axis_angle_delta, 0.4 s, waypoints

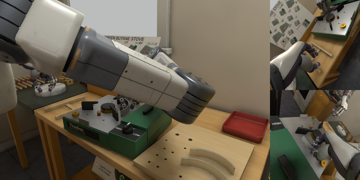R 503 -188 865, -3 7 -100, -33 94 8, 9, tips 15 35 124, 24 58 125, 6 58 125, -10 43 56, -22 42 51. L 430 185 918, -1 0 -100, -71 70 0, 24, tips 15 -28 124, 24 -67 125, 6 -67 125, -10 -40 66, -22 -39 60. Base. Camera -119 -509 1186, 85 40 -34, 41 -91 -3

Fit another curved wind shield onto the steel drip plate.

right position: 0.0 0.0 0.6; rotation: -0.92 -0.38 0.01 0.6; gripper: 1.2; thumb: 0.0 -0.2 0.0; index: 0.0 0.2 0.0; middle: 0.0 0.3 0.0; ring: 0.0 -0.2 0.4; little: 0.0 -0.2 0.5
left position: 0.0 0.0 0.0; rotation: 0.35 0.69 -0.63 0.6; gripper: 2.4; thumb: 0.0 0.0 0.0; index: 0.0 0.1 0.1; middle: -0.1 0.0 0.0; ring: 0.0 0.0 -0.1; little: 0.0 0.0 0.0
base: 0.0 0.0 0.0
